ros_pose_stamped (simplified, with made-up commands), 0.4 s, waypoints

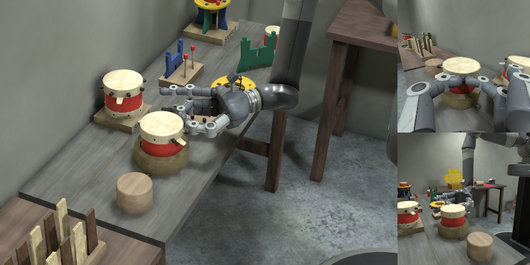R 641 4 96, 74 66 -9, 67 -75 1, 4, tips 0 -15 157, 30 97 176, 0 12 160, -30 97 176. Camera 208 1260 1021, 24 -78 -58, -95 -32 3
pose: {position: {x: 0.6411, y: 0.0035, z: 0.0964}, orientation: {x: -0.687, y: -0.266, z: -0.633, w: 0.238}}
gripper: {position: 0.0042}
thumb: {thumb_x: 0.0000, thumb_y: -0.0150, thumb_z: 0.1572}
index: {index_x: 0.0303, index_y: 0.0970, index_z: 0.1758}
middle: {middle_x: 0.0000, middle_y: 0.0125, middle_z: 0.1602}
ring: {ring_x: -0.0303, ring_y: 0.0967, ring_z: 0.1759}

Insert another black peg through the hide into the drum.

pose: {position: {x: 0.6409, y: 0.0031, z: 0.0963}, orientation: {x: -0.687, y: -0.266, z: -0.633, w: 0.237}}
gripper: {position: 0.0134}
thumb: {thumb_x: 0.0000, thumb_y: -0.0192, thumb_z: 0.1563}
index: {index_x: 0.0303, index_y: 0.0967, index_z: 0.1759}
middle: {middle_x: 0.0000, middle_y: 0.0164, middle_z: 0.1593}
ring: {ring_x: -0.0303, ring_y: 0.0965, ring_z: 0.1760}
